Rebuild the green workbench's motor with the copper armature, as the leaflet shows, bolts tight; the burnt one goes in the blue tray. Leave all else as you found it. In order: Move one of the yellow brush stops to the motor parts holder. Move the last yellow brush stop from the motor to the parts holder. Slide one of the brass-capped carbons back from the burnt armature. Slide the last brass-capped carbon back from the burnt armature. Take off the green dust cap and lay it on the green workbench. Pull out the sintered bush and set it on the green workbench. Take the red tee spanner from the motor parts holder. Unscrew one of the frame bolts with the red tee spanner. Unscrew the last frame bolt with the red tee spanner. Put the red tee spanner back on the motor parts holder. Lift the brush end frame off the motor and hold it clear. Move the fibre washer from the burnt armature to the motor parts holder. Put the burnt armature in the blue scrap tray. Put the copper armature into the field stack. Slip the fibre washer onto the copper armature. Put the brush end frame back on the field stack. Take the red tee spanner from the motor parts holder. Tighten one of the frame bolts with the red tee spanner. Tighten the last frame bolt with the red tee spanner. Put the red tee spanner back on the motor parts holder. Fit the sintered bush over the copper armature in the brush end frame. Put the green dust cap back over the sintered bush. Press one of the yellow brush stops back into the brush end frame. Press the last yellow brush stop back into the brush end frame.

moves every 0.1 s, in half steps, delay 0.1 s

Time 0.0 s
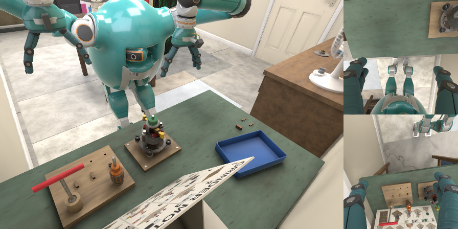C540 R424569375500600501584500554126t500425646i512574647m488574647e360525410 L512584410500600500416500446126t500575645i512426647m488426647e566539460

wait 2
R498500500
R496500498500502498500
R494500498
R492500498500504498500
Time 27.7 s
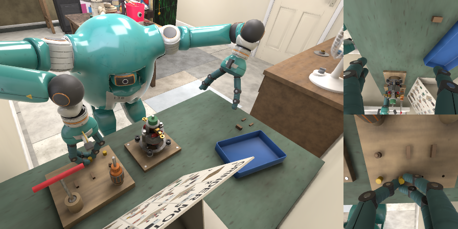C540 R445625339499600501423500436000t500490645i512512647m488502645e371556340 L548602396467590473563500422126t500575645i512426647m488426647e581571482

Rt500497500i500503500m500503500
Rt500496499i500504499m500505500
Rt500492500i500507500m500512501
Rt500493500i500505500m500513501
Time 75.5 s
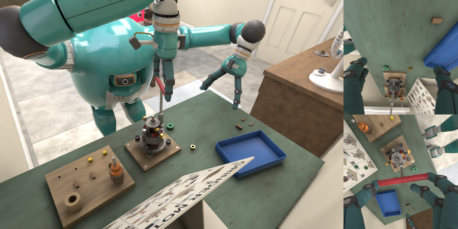C540 R498574362501600500478500598074t500451645i512557646m488526645e429539346 L549602396467590473563500422126t500575645i512426647m488426647e581572482

R498492499
R500478500
R500468500500502500500
R500476500500518500500
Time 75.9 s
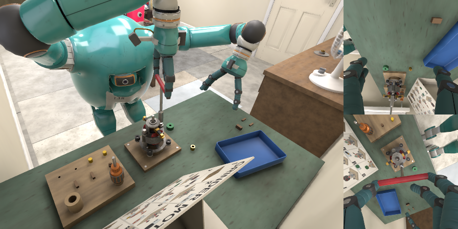C540 R498570362500600500478500598074t500451645i512557646m488526645e429538346 L549602396467590473563500422126t500575645i512426647m488426647e581572482

R498490499500536500500
R498496499500560500500e493482508
R496496499500580500500
R496494499502590501500
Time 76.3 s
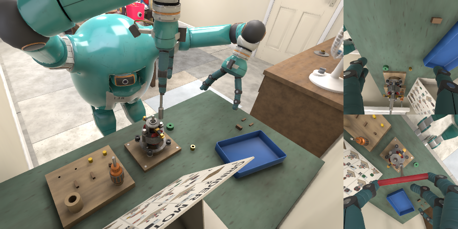C540 R498568361500600500505500600074t500451645i512557646m488526645e429535348 L549602396467590473563500422126t500575645i512426647m488426647e581572482

R496496499502594501500e490480511
R496496499500596500500
R496494499500598500500
R496494499501598498500e487478513
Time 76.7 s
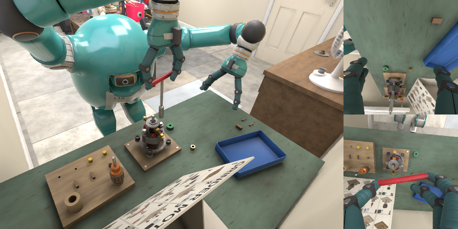C540 R497567361500600500575501566074t500451645i512557646m488526645e426531350 L549602396467590473563500422126t500575645i512426647m488426647e581572482

R496496499501596498500
R497496501500592500500
R497496501502586501500e491480514
R498496499501568498500
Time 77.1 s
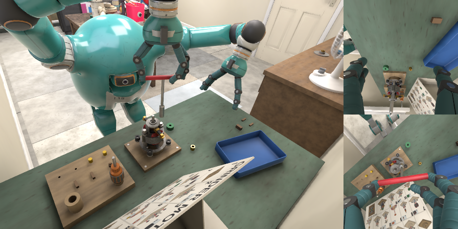C540 R496567361500600499600500501074t500451645i512557646m488526645e424527353 L549602396467590473563500422126t500575645i512426647m488426647e581572482

R498496499501548498500e497502497
R498500499500524500500
hold
R500498500500500500500
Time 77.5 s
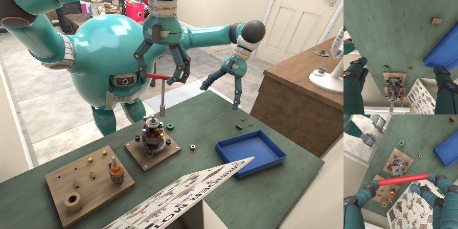C540 R496566361500600499596500471074t500451645i512557646m488526645e423526353 L549602396467590473563500422126t500575645i512426647m488426647e581572482

hold
R500500500
R497506501503500499500
R495510503
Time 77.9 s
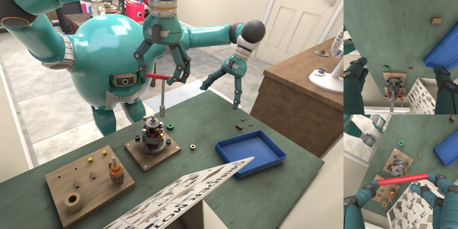C540 R496566361500600500596500471074t500451645i512557646m488526645e423526353 L549602396467590473563500422126t500575645i512426647m488426647e581572482

R497516501
R500522500
R500522500
R498518499
